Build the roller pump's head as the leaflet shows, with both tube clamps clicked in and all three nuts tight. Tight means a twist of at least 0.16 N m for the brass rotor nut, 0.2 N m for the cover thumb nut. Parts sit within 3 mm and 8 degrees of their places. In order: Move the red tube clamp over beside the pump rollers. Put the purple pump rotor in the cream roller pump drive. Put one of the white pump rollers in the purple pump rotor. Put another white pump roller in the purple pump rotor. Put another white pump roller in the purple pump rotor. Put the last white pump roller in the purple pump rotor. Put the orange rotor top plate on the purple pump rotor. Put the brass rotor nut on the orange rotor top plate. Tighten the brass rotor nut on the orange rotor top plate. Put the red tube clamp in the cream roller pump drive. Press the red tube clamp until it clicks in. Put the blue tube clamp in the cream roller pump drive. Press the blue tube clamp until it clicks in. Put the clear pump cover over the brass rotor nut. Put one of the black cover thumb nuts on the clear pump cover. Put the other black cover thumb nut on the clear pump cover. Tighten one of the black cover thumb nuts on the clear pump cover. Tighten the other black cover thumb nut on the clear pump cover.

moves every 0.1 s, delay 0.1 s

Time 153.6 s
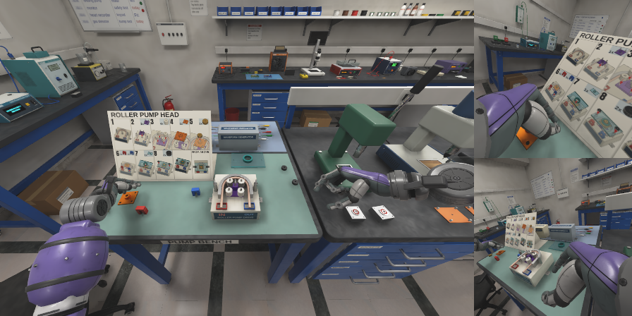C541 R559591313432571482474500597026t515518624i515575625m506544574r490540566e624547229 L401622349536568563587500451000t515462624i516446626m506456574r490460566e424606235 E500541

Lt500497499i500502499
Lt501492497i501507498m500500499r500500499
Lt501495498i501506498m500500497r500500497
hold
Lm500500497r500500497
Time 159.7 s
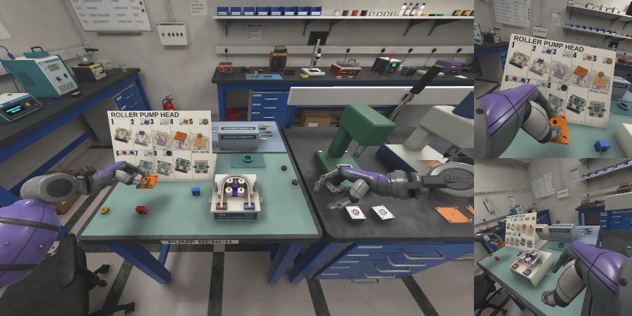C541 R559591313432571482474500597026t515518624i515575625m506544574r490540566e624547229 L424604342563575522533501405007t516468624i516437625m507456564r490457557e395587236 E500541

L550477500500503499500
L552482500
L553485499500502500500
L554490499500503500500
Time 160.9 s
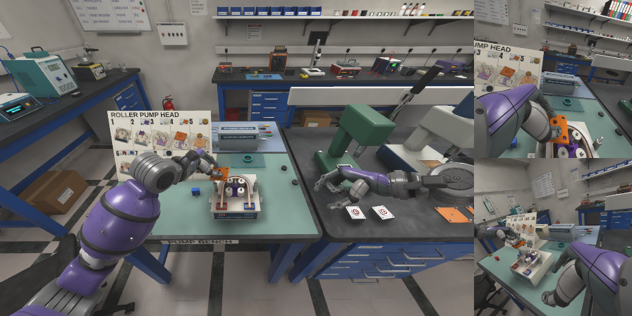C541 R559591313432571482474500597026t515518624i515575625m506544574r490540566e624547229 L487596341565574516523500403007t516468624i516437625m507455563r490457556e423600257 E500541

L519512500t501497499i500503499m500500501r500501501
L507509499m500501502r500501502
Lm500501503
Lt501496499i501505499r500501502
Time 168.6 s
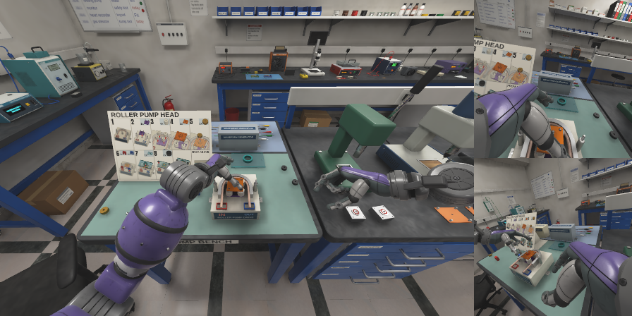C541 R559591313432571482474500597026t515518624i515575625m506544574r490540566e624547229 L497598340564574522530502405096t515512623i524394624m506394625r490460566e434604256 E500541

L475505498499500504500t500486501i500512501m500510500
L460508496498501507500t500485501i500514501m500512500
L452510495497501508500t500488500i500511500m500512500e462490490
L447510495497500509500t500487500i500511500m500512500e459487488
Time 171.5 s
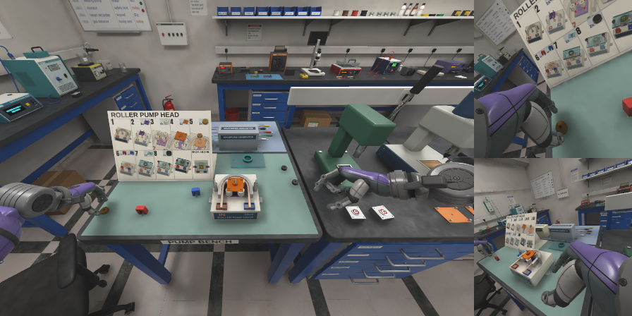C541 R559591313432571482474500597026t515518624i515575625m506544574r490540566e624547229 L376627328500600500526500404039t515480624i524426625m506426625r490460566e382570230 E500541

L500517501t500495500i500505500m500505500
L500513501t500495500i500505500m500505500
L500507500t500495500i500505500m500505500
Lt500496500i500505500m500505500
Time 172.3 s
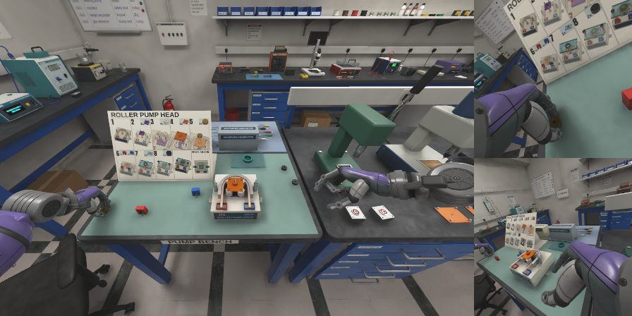C541 R559591313432571482474500597026t515518624i515575625m506544574r490540566e624547229 L376633328500600500527500404021t515472625i524436626m506436625r490460566e384574231 E500541

Lt500497499i500502499m500501499
L500501500t501492498i499504499m500502499r500500499
Lt501487496i499506498m500502498r500500497
L500498501t501490498i499505499
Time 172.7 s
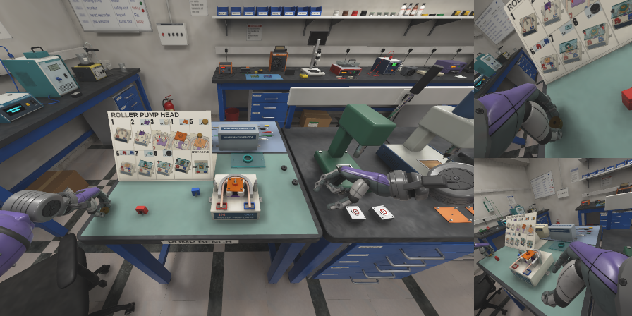C541 R559591313432571482474500597026t515518624i515575625m506544574r490540566e624547229 L376634328500600500527500404019t515472625i524437626m506438625r490460566e384574231 E500541

L502488501m500503499r500500497
L507477503i499506498m500504499r500500497
L522473507t501491498
L537473513r500500497
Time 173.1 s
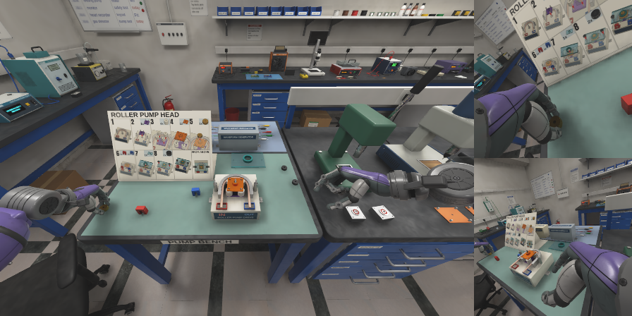C541 R559591313432571482474500597026t515518624i515575625m506544574r490540566e624547229 L378629329500600500527500404018t515471624i524437626m506438625r490460562e383572231 E500541

L545476516t501489497i499506498r500500497
L547476517t501488497i499507498m500504498
L549476517r500499497
L548476517t502488497
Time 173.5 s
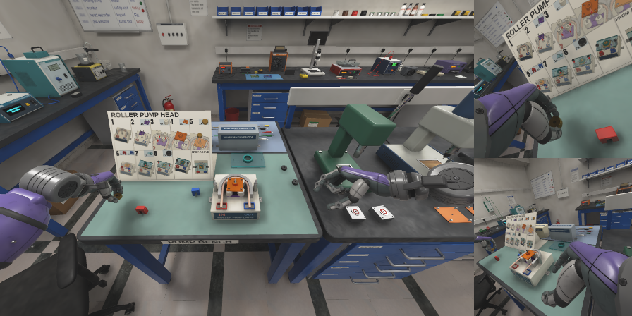C541 R559591313432571482474500597026t515518624i515575625m506544574r490540566e624547229 L395619335500600500527500404018t515471624i524437625m506438625r490459559e385575237 E500541

L549476517
L549477516r500499499
L549479515
L550480513
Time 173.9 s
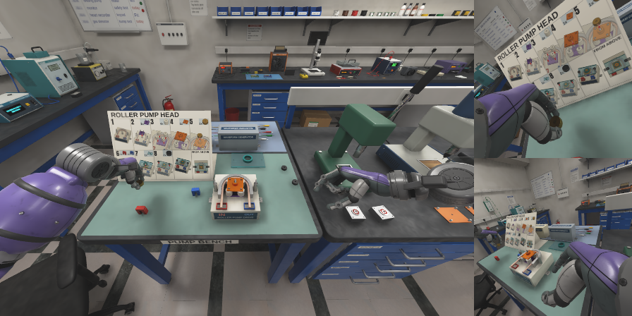C541 R559591313432571482474500597026t515518624i515575625m506544574r490540566e624547229 L415609342500600500527500404018t515471624i524437625m507438625r490458556e393580251 E500541

L552482510
L554485508
L555488505e529504530
L555490502
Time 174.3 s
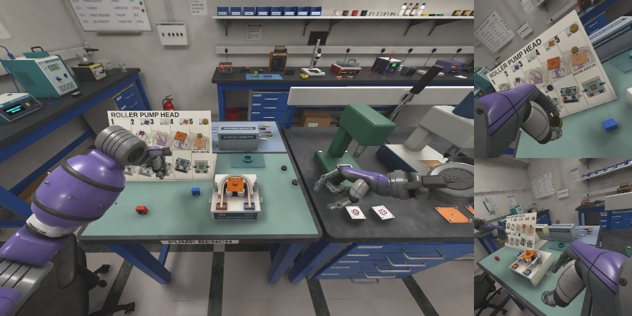C541 R559591313432571482474500597026t515518624i515575625m506544574r490540566e624547229 L437601346500600500526500404018t515471624i524437625m507438625r490458556e404583265 E500541

L554492500
L555495498
L555497495
L555499493
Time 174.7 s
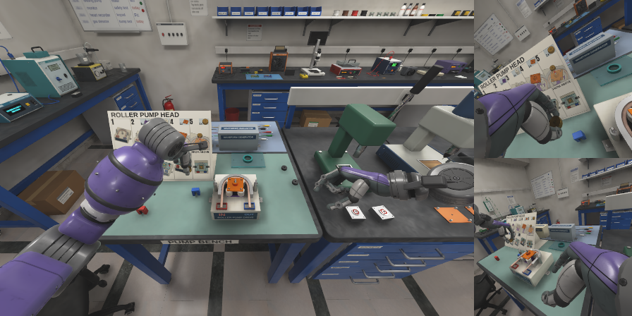C541 R559591313432571482474500597026t515518624i515575625m506544574r490540566e624547229 L460598346499600500526500404018t515471624i524437625m507438625r490458556e418585276 E500541

L556500492
L554500493e538500514
L553500493e537497514
L549501493500500499500e528491515
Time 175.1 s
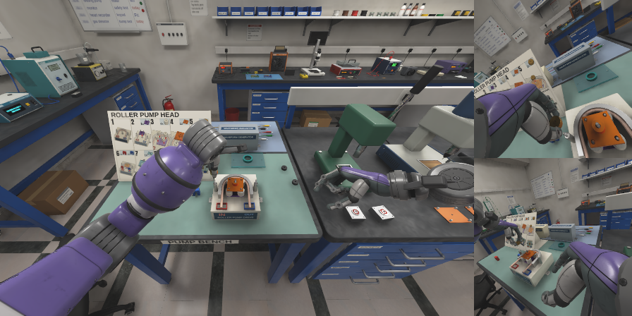C541 R559591313432571482474500597026t515518624i515575625m506544574r490540566e624547229 L483598343499600500526500404018t515471624i524437625m507438625r490458556e435586282 E500541

L536506495e515490512
L520510497e504491507
L508509499e500496503
hold
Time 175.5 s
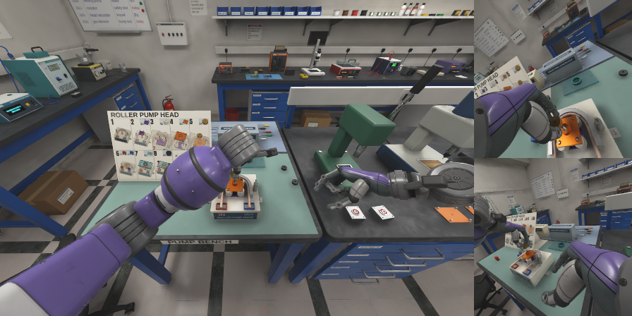C541 R559591313432571482474500597026t515518624i515575625m506544574r490540566e624547229 L498600341500600500527500404018t515471624i524437625m507438625r490458556e442583287 E500541

hold
hold
hold
L500501499
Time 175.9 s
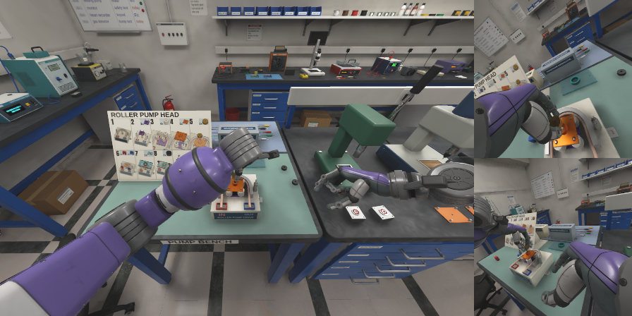C541 R559591313432571482474500597026t515518624i515575625m506544574r490540566e624547229 L498601341500600500527500404018t515471624i524437625m507438625r490458556e442582287 E500541

L500503498e496497502
L500504498e494495503
L499504500e494495503
L499504500
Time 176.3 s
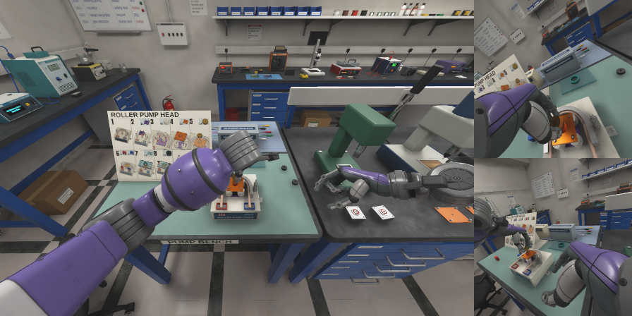C541 R559591313432571482474500597026t515518624i515575625m506544574r490540566e624547229 L498602340500600500526500404018t515471624i524437625m507438625r490458556e440581288 E500541

L500504500
L501504500
L500504500
L500503500
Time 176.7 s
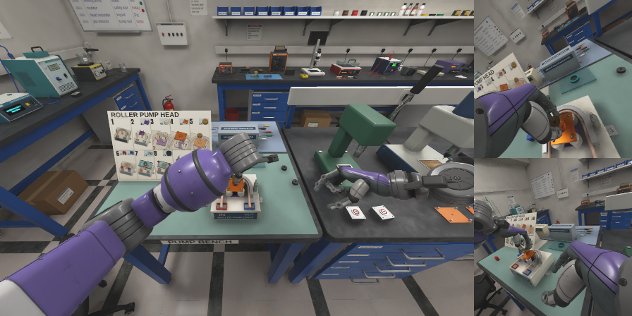C541 R559591313432571482474500597026t515518624i515575625m506544574r490540566e624547229 L498604340500600500527500404018t515471624i524437625m507438625r490458556e440581287 E500541

hold
hold
L501500500499522500500t502486496i498509498m499505499r500499500
L502500500499544500500t503484495i498510497m499506498
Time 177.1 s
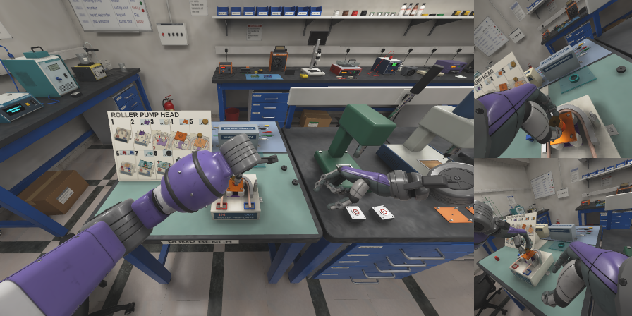C541 R559591312432571482474500597026t515518624i515575625m506544574r490540566e624547229 L498604340500600500524500403018t515470624i524437626m507438625r490458556e440582287 E500541

L501500500500554500500e456488495
L501500499500553500500
L501500499500553500500
L501500499500554499500
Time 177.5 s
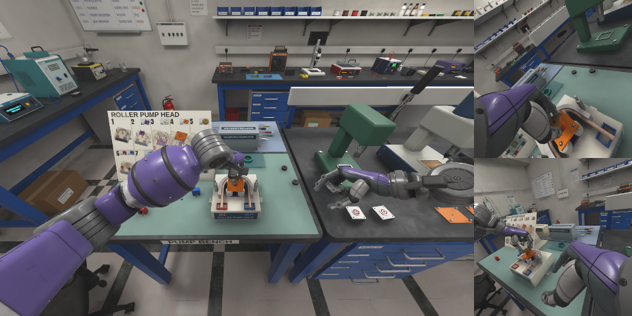C541 R559591312432571482474500597026t515518624i515575625m506544574r490540566e625547229 L499604340499600500452499413017t515470624i524437626m506438625r490457556e425577285 E500541

L501500499499555499500
L501500499499555499500
L501500499500554500500
L501500499500556500500
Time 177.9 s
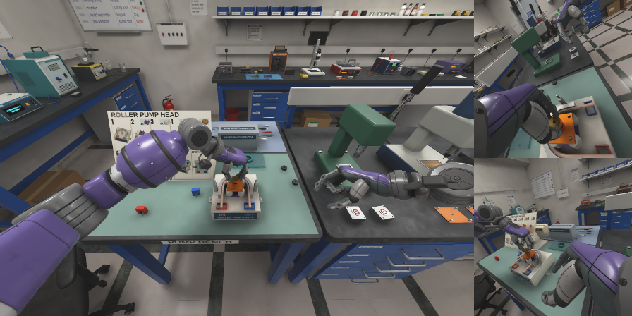C541 R559591312432571482474500597026t515518624i515575625m506544574r490540566e625547229 L498604341500600500404499472017t516470624i524437626m506439625r490457556e420571288 E500541

L501500499500554500500
L501500499500554500500t501488497i499508498m500504499
L500500499500554500500t500496499i500502499m500501499
L500500499500547500500t500501500i500499500m500499500
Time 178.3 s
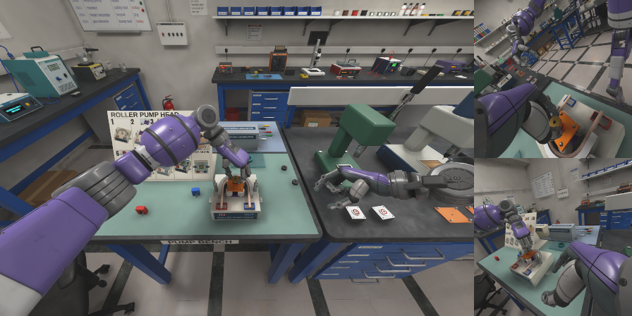C541 R559591312432571482474500597026t515518624i515575625m506544574r490540566e625547229 L499604341500600500412500547018t516471624i524437626m506439625r490457556e434564296 E500541

L500500499500511501500t500501500i500498500m500498500
L500500500500470501500t500501500i500498500m500497500
L498501500500448501500t500501499i500497500m500497500
L499500499500443500500t500504499i500494500m500494500r500501501e450520477
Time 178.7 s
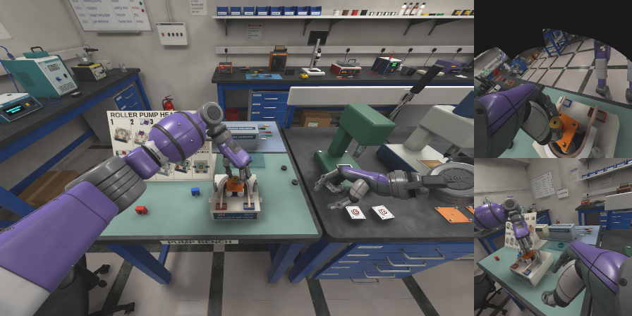C541 R559591312432571482474500597026t515518624i515575625m506544574r490540566e625547229 L499604341499600500407499537023t516474625i524435626m506436625r490457556e434564296 E500541

L500500499501442499500m500494501r500501505
L500500500501442499500t499503500r500503507
L500501500501442499500r500502507
L501499500500442499500m501499500r500501505
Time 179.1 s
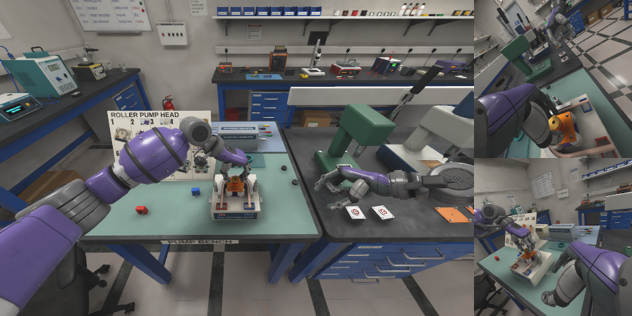C541 R559591313432571482474500597026t515518624i515575625m506544574r490540566e624547229 L498605341499600500406499466032t515477624i524430626m506430626r490459562e421569289 E500541

L501499500500444499500r500500503
L501500500500443499500t500497501i500504500m501504500r500500502
L501500500501442500500t500495501i500506500m500506500
L500500500501441500500t500495500i500506500
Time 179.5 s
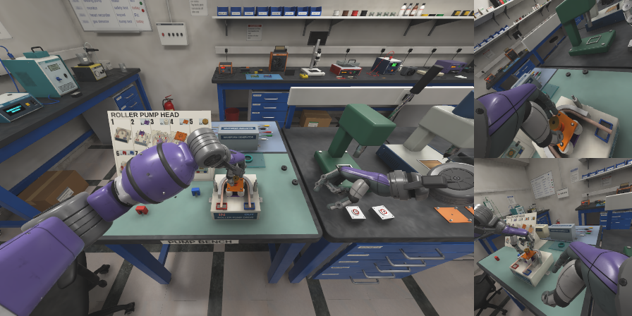C541 R559591313432571482474500597026t515518624i515575625m506544574r490540566e624547229 L499605341500600499460499408030t515476625i524431626m507432626r490460566e422575286 E500541

L500500500500442500500t500494500i500506500m500506500
L500500500500449501500t500494500i500506500m500506500e544502510
L501500500500487501500t500499500i500506500m500506500e508491509
L500501500500529501500t501496499i499503499m500503498
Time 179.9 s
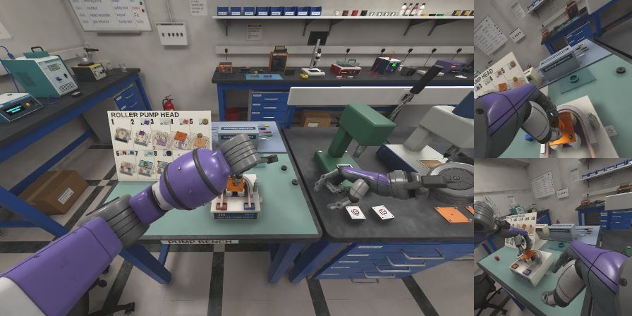C541 R559591313432571482474500597026t515518624i515575625m506544574r490540566e624547229 L499604341500600501526501404019t515472625i524439626m507437627r490460566e437578289 E500541

L499502498499552501500t501490496i499503498m499506496r500500498
L499501498499558501500t500483495i499505498m499507496r500500497
L499500499499558501500t499483494i499507497m499509496
L499500500499558500500t499485496i499508498r500500497
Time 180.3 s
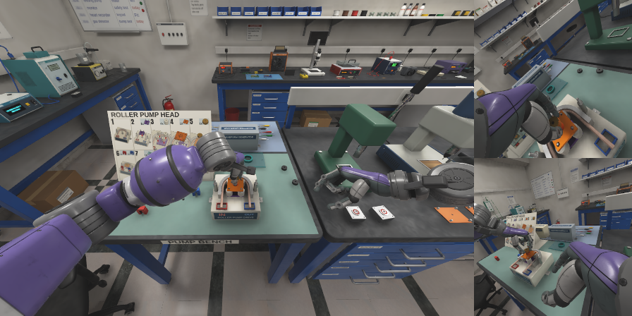C541 R559591312432571482474500597026t515518624i515575625m506544574r490540566e625547229 L499605340499600500461500408018t517470624i524438626m506437625r490460564e425575287 E500541

L499500501500557499500r500500497
L499499501500555499500t498486496
L499499502500556500500r500500497
L499500502499557500500
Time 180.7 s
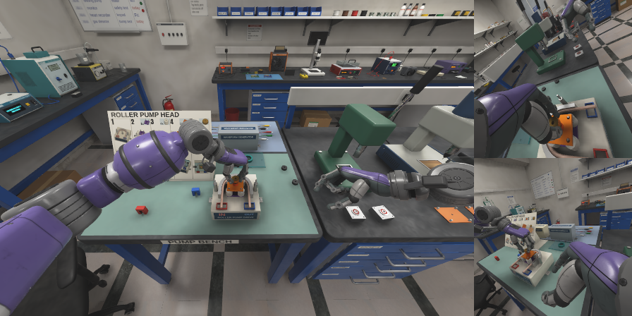C541 R559591313432571482474500597026t515518624i515575625m506544574r490540566e625547230 L499605340499600500403499474017t517470624i524440625m505437625r490460560e419567290 E500541

L500500502499557499500
L500500502499558499500t498488496i499505498m500507497r500500498
L501499502500558499500t499495499i499502499m500503499r500500499
L502499502500553500500t500501500i500499500m500499500r500500501
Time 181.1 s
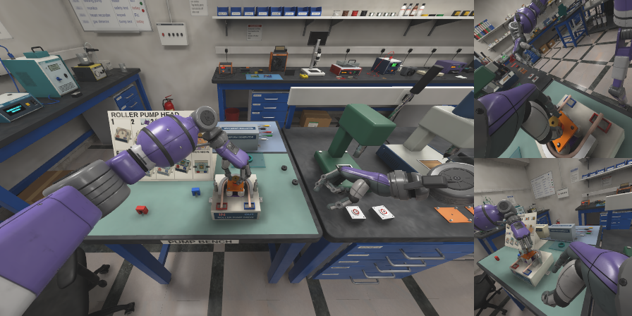C541 R559591313432571482474500597026t515518624i515575625m506544574r490540566e625547230 L498605340500600500410500543017t517470624i525439625m505437625r490460558e431563296 E500541

L502499501500517500500i500499500m500499500
L502500500500474500500t499502500i500499500m500498500
L499501499500449500500t499501500i500499500m500497500
L499499499500444499500t500504500i500495500m500495500r500500501e450517479
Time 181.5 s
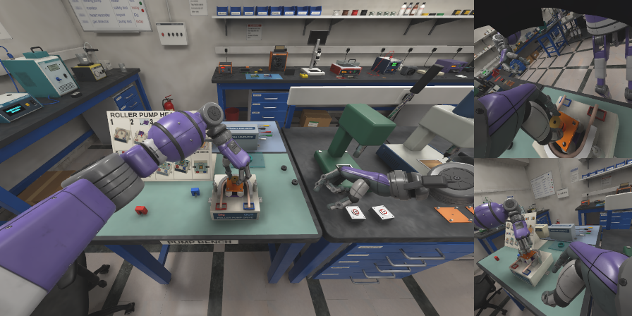C541 R559591312432571482474500597026t515518624i515575625m506544574r490540566e624547229 L498605341499600501412499547022t516474625i525437626m505436625r490460559e438560298 E500541

L500499500500444499500t500505500i499492500m500494500r500500503
L501500500500445499500t499503500i499494500r500500505
L501500499500446499500m501498500r500500505
L501499499500447499500
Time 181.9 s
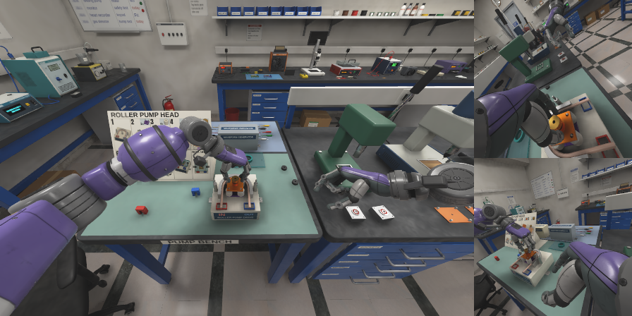C541 R559591313432571482474500597026t515518624i515575625m506544574r490540566e624547229 L498605341499600500405499470033t516477625i524430626m506430625r490460563e420566290 E500541

L501499499500444499500r500500502
L501500500500444499500t500497500i500502500m500501500
L501500501500443499500t500494500i500506500m500505500
L500500501500442500500i500506500
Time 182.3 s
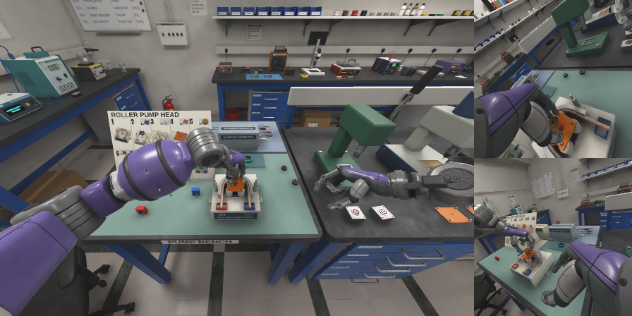C541 R559591313432571482474500597026t515518624i515575625m506544574r490540566e624547230 L499605340500600500455500411031t515476625i524431626m506430625r490460566e419571287 E500541

L500500501500443501500t500495500i500506500m500505500
L500500500500442501500t500495500i500507500m500505500
L500500500500459501500t500500499i500507500m500505500e539504506
L501500499500481501500t500500499i500502499m500505500
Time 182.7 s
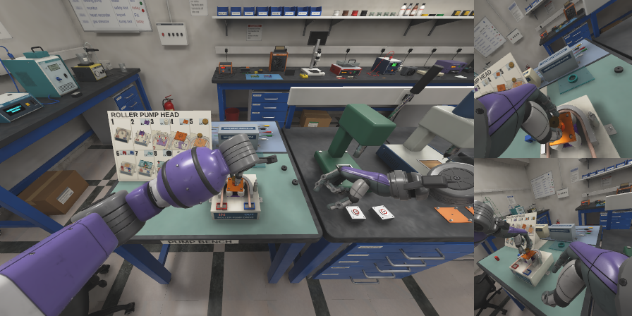C541 R559591313432571482474500597026t515518624i515575625m506544574r490540566e624547230 L499604341501600500532500405020t515472625i524437626m506436626r490460566e437577290 E500541

Lt500493498i499504498m500503498
Lt501486497i499505498m500505497r500500497
L500501499499501501500t501481495i498508497m499507496
L499501500499517501500t501484495i498509497m499508496r500500497
